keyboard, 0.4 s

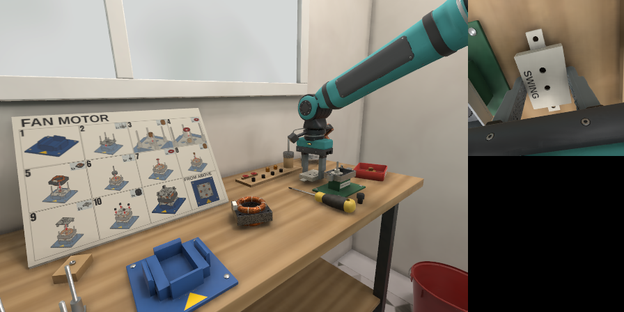R 262 236 706, 0 100 0, -56 0 83, 53. Camera 262, -1 22 97, 100 5 0

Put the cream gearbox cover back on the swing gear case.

> d13 r74 s26 x10
